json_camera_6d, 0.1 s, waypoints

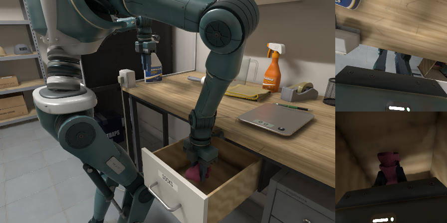R 105 213 689, 2 92 39, 61 30 -73, 24. L -101 -213 994, 3 92 38, 62 28 -73, 24. Base. Camera 1105, -3 -92 -38
{"right": {"position": [0.105, 0.213, 0.689], "rotation": [0.792, -0.253, 0.556, 0.611, 0.298, -0.734], "gripper": 0.024}, "left": {"position": [-0.101, -0.213, 0.994], "rotation": [0.783, -0.262, 0.563, 0.621, 0.283, -0.731], "gripper": 0.024}, "base": [0.000, 0.000, 0.000]}

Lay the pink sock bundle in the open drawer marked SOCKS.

{"right": {"position": [0.105, 0.228, 0.695], "rotation": [0.791, -0.255, 0.556, 0.611, 0.296, -0.734], "gripper": 0.023}, "left": {"position": [-0.100, -0.213, 0.994], "rotation": [0.783, -0.262, 0.563, 0.621, 0.283, -0.731], "gripper": 0.024}, "base": [0.000, 0.000, 0.000]}
